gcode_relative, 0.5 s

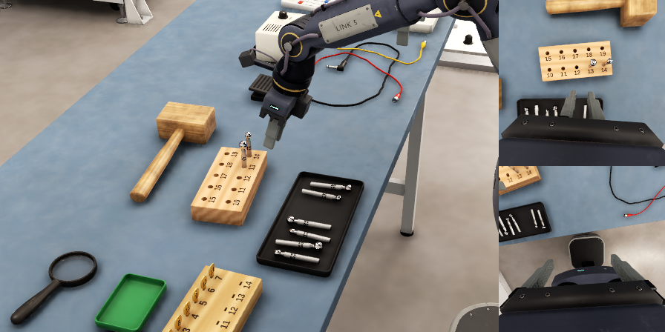R 375 38 291, 0 0 -100, 0 -100 0, 110. L 564 274 134, 29 0 -96, 2 -100 0, 22. Camera 60 1336 872, 38 -73 -56, -90 -44 -5

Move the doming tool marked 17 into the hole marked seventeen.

T1 G91 G1 X0.3 Y-0.4 Z-0.1
T2 G91 G1 X47.8 Y-19.0 Z-43.0 A-0.1 B-4.6 C0.4 S21.6
